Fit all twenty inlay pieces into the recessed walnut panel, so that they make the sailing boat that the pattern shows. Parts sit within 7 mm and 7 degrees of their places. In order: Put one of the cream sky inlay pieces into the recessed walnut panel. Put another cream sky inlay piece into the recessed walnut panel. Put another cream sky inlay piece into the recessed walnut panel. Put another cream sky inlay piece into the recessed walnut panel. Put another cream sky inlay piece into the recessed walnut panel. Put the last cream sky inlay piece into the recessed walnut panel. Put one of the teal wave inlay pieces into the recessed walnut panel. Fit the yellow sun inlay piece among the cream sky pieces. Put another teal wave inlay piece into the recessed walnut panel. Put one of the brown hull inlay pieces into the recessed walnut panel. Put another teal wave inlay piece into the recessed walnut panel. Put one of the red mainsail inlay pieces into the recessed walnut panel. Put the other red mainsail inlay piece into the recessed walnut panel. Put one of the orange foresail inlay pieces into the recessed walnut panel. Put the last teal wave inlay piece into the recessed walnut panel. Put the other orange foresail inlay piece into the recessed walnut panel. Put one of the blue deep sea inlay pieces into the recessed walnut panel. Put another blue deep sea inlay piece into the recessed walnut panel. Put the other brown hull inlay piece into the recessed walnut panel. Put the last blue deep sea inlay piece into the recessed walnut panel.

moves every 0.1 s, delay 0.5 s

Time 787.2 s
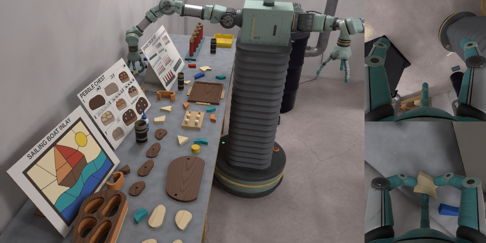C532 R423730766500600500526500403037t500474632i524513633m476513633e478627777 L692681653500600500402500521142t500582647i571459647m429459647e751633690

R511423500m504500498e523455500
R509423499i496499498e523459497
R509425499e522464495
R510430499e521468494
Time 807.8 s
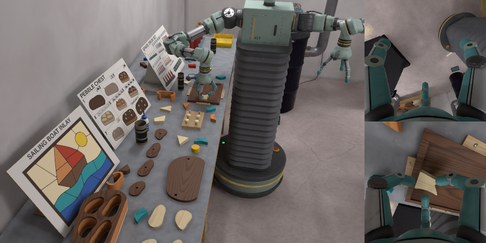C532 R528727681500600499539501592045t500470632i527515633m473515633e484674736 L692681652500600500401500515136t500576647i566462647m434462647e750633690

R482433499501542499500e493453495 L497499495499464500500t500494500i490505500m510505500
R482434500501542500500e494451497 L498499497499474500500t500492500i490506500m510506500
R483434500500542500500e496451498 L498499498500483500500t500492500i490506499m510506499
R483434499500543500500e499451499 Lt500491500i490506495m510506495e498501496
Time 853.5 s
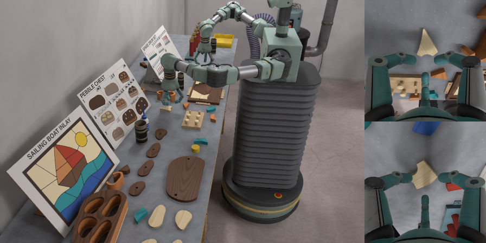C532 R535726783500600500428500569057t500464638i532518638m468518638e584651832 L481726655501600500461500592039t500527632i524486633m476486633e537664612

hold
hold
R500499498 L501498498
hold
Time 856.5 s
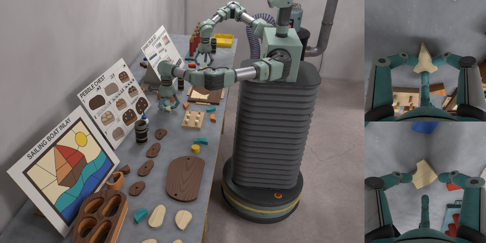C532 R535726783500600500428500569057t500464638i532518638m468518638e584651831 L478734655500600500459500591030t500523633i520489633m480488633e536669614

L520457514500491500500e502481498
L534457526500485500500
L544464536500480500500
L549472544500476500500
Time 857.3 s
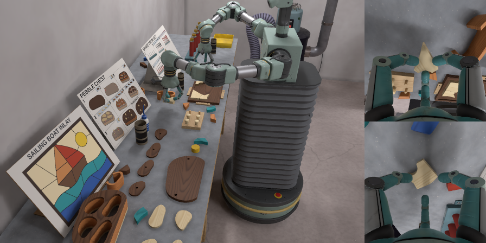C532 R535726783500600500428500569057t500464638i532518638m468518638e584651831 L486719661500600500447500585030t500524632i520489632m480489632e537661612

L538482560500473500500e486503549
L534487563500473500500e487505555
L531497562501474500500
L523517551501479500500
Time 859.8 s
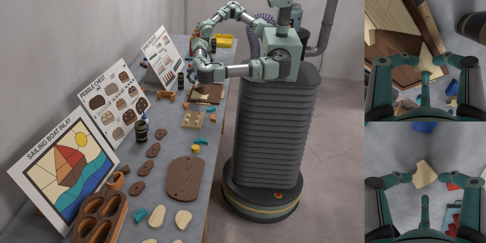C532 R535726783500600500428500569057t500464638i532518638m468518638e584651831 L522728714499600500402499520030t500524632i520490632m480489632e529677645

L500501499
hold
hold
hold
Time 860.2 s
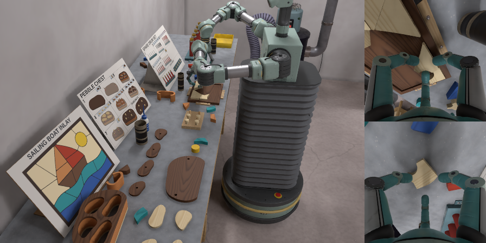C532 R535726783500600500428500569057t500464638i532518638m468518638e584651831 L522731714499600500402499520030t500524632i520490632m480489632e529679645

Li499501500m500501500
Lt500499500i499500500m501500500
Lt500502500i501499500m499499500
Li502499500m498499500
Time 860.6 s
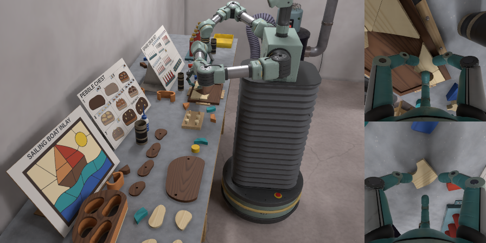C532 R535726783500600500428500569057t500464638i532518638m468518638e584651831 L521732714499600500402499520030t500524632i520490632m480489632e529679645

hold
Li502499500m498499500
L501497499i501499500m499499500
L501495499i501499500
L501492499i500499500
L501491499m500499500
L501491499
hold
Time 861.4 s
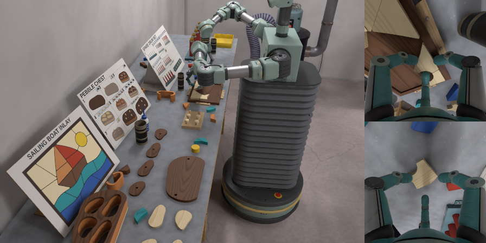C532 R535726783500600500428500569057t500464638i532518638m468518638e584651831 L521732714499600500402499520035t500526632i522488632m478488632e529679645

hold
hold
R501501499 L501491499
R501505499 L501480498
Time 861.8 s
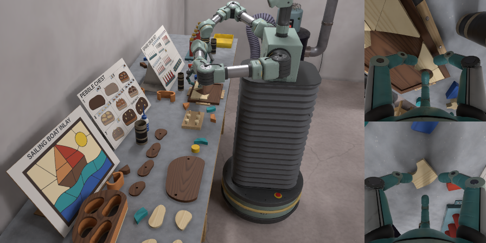C532 R535726783500600500428500569057t500464638i532518638m468518638e584651831 L522729714499600500402499520036t500526632i522488632m478487632e529677645

R502509499500501500500 L502461496e499478500
R502512499 L503448490
R502513499 L506449469
R501513499 L510458447
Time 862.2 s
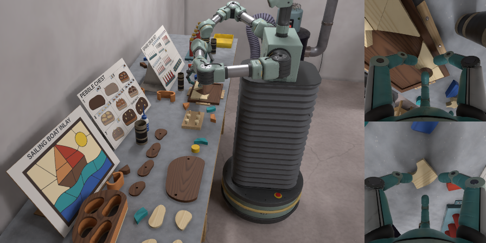C532 R535726783500600500428500569057t500464638i532518638m468518638e584651831 L521727714499600500402499520036t500526632i522488632m478487632e529676645

R501510498 L513467430
R500506498500500501500 L514471424
L514473423
L514474424500500499500e529488433
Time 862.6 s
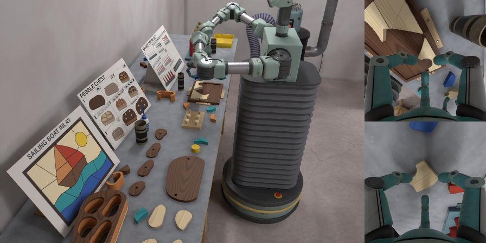C532 R535731783500600500429500570057t500464638i532518638m468518638e583654831 L522713710499600500402499520036t500526632i522487632m478487632e529666641

L514473425
L514473425
L514473424
L514474425
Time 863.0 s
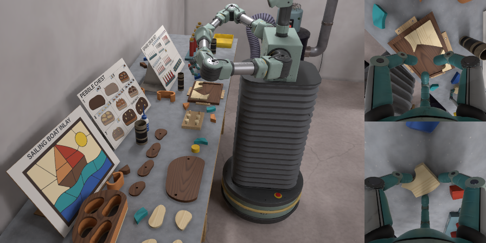C532 R535734783500600500428500570057t500464638i532518638m468518638e582656832 L526702684499600500402499520036t500526632i522487632m478487632e535659617

L514475427
L513476431
L512478440
L510482451
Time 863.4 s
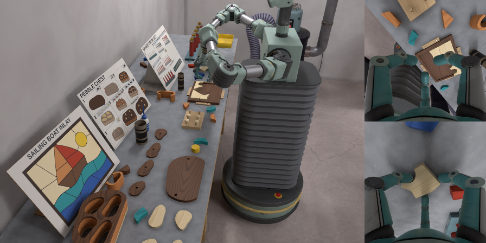C532 R535734783500600500429500570057t500464638i532518638m468518638e583656832 L531693657499600501402499520036t500526632i522487632m478487632e550655593

L507487466
L504492479
L502495490
hold
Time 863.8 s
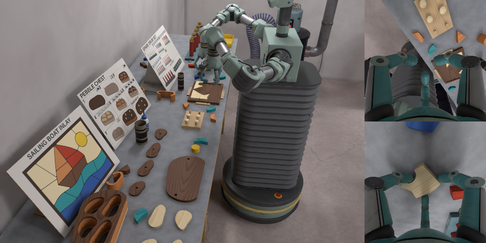C532 R535734783500600500429500570057t500464638i532518638m468518638e583656832 L535684632499600501402499520036t500526632i522487632m478487632e569651575

hold
hold
hold
hold
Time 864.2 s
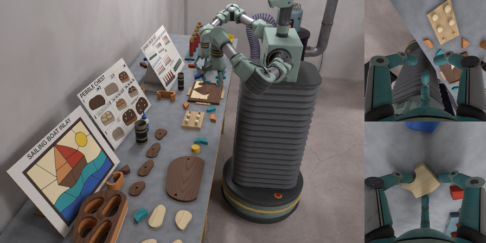C532 R535734783500600500429500570057t500464638i532518638m468518638e582656832 L537681622499600501402499520036t500526632i522487632m478487632e577650571

R502499500
R502499501 L501499501
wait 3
Rt500502498i496498495m504498495
Rt500506494i496498494
Rt500505495i496498495m504498495
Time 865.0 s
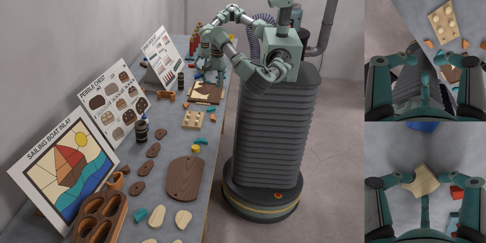C532 R535734783500600500429500570057t500464638i532518638m468518638e583656832 L537681622499600500402499520036t500526632i522487632m478487632e576650571

Ri496498498m504498498
Ri496498500
Rt500499502i499500500m501500500
Rt500499503i498499499m503498499
Rt500500502
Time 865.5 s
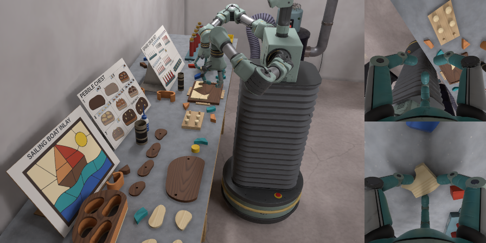C532 R535734783500600500429500570047t500469633i528516633m473516633e583656832 L537681622499600500402499520036t500526632i522487632m478487632e576650571

R501498500t500502499i497498499m504497499
R501491500t500503498
R501482498500502500500m503497499
R502469491500510500500t500503498i498498499
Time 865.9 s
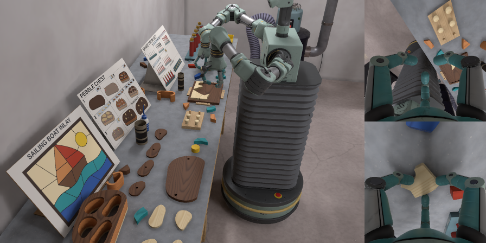C532 R535734783500600500429500570046t500467635i526515633m474516633e583656832 L537681622499600500402499520036t500526632i522487632m478487632e576650571

R502461481500520500500
R503467468500532500500
R503478459500542500500
R504491454500548500500 L501499500
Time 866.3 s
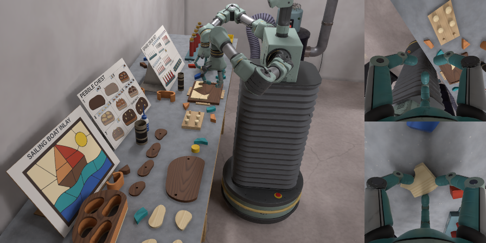C532 R535730783500600500430500571046t500467635i526515633m474515633e583655832 L537681622499600500402499520036t500526632i522487632m478487632e576650571

R504496453499550500500
R504499453499550500500
R504499453499550500500
R505499453500550500500
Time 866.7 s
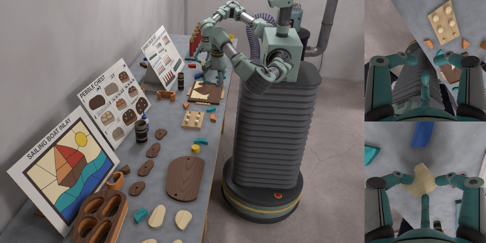C532 R536720771500600500464500593046t500467634i526515633m474515633e579650828 L537681622499600500402499520036t500526632i522487632m478487632e576650571

R505499453500551500500
R504499453499551500500
R504500453499551501500
R504504454499549501500
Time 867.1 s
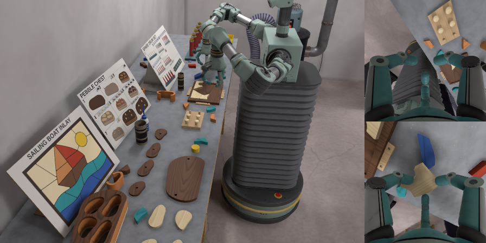C532 R537720756500600500518500598046t500467634i526514633m474515633e568652818 L537681622499600500402499520036t500526632i522487632m478487632e576650571

R504509457500546500500
R503512463499540500500
R503513471499532500500
R503510480499523500500
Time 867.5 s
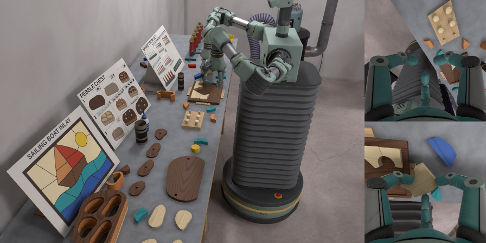C532 R538720739500600500572500569046t500467634i526514633m474515633e557655806 L537681622499600500402499520036t500526632i522487632m478487632e576650571

R502507488500515500500
R502503494
hold
hold
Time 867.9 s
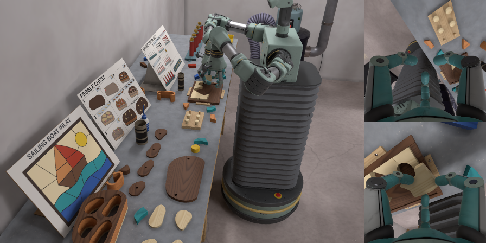C532 R539724724500600500597500525046t500467634i526514633m474515633e550662794 L537681622499600500402499520036t500526632i522487632m478487632e576650571

hold
R501500501499499500500
R502501501499497499500
R502502501
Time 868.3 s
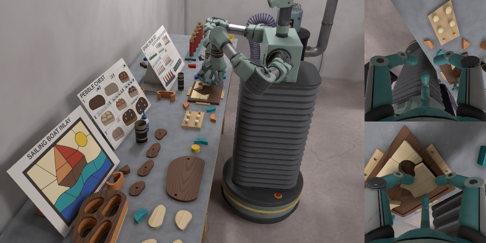C532 R539726721500600500599500511046t500467634i526514633m474515633e548665790 L537681622499600500402499520036t500526632i522487632m478487632e576650571

R502503501500498499500
R502505501
R502507501
R501508501
R501508501
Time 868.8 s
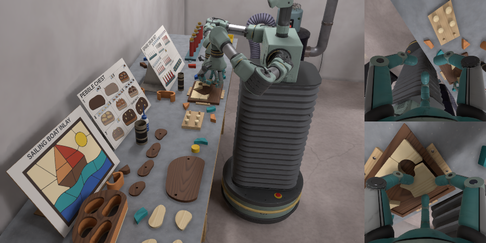C532 R539727721501600499599499514046t500467634i526514633m474515633e548665791 L537681622499600500402499520036t500526632i522487632m478487632e576650571

R501506502
R501503502
R501501502
R501500502
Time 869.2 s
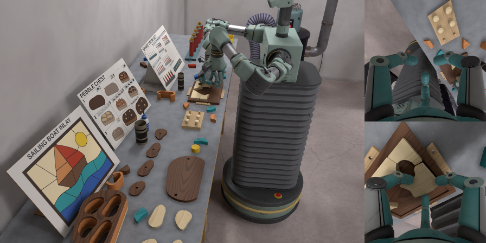C532 R539729721502600500599498515046t500467634i526514633m474515633e548667791 L537681622499600500402499520036t500526632i522487632m478487632e576650571

R501500501
hold
hold
hold
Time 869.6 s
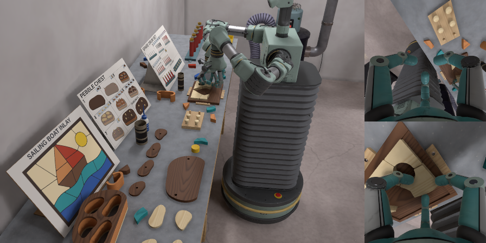C532 R539731721502600500599498514046t500467634i526514633m474515633e548668791 L537681622499600500402499520036t500526632i522487632m478487632e576650571

Rt500502499i499499500m502497499
Rt500501500m501499500
Rt500499500i501500500m499500500
Rt500498502i502501500m498501500
Rt500496505i503502502m496502502
Rt500497504i503502502
Rt500501499i503502503m497502503
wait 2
R501499501i501501501
hold
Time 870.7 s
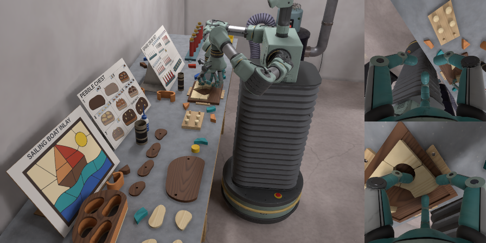C532 R539732721502600500599498514053t500463639i529516635m470517635e548668791 L537681622499600500402499520036t500526632i522487632m478487632e576650571

R501496501
R501493501t500499501
R501489501
R501488501
R502491501
R502495501
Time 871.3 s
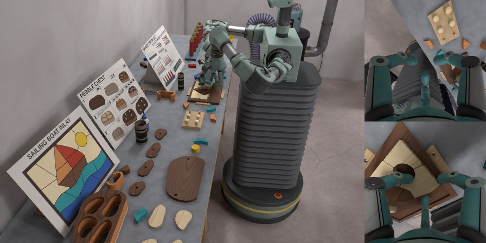C532 R539731721502600500599498514055t500465636i531517637m469518637e548668791 L537681622499600500402499520036t500526632i522487632m478487632e576650571

hold
hold
hold
hold
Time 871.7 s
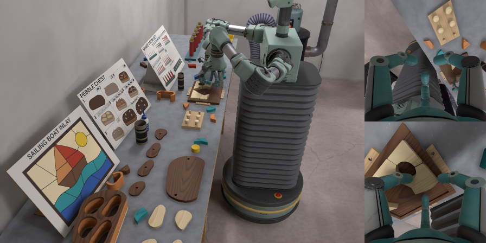C532 R539728721502600499599498515055t500465637i531517637m469518637e548666791 L537681622499600500402499520036t500526632i522487632m478487632e576650571

R502492504 L503501508500499500500t500502500i502498500m498499500
R503484510 L505504518500497500500
R506474525 L508510535500494500500m498499500
R510468541 L510515551500492500500
R514464555 L512520564500490500500
R516463564 L513522570500489500500
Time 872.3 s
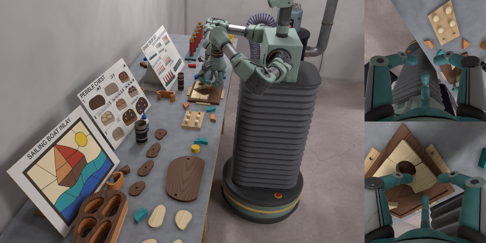C532 R539727722502600500599498515055t500465637i531517637m469518637e549665791 L537681623499600500402499519036t500527632i523487632m478487632e576650571

R517463567 L514524572501488500500
R518463567 L515524572501488500500
R518463566 L515524572501488500500
R517463566501500501500 L515524572501488500500e451525574
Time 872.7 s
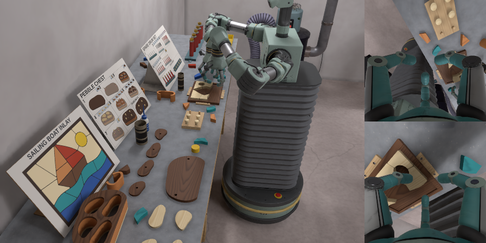C532 R542717734501600499599499514055t500465637i531517637m469518637e555658803 L540686638499600500401499511040t500528632i524486633m476486632e565652578

R517463567 L515524572501487500500
R517463567 L514524572501487500500
R517464565 L514524572501488500500
R516466561 L514524572501488500500
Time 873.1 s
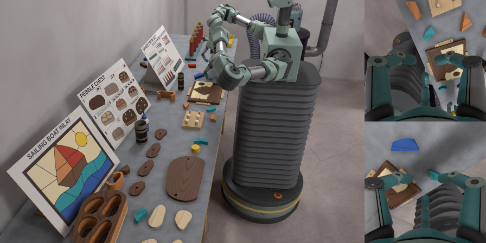C532 R548704758501600499599499515055t500465637i531518637m469518637e574650823 L544696664499600500400499496040t500528632i524486633m476486632e545657598

R514470552 L514524571501488500500
R512475543 L514524570501488500500
R508482529 L514524570501488500500
R505488518 L514524569501488500500
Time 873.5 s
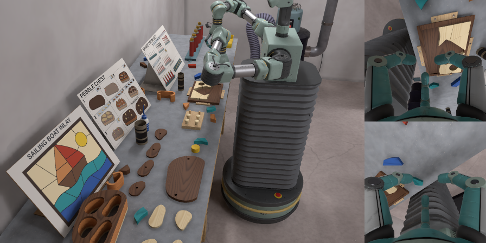C532 R554690785500600499599500515055t500465637i531518637m469518637e596646837 L550706694500600500402500479040t500528632i524486633m476486632e532666627

R502493508 L514523568501488500500
L513522565501489501500
R501498499 L511521556501491501500
L509518544501493501500e514506540
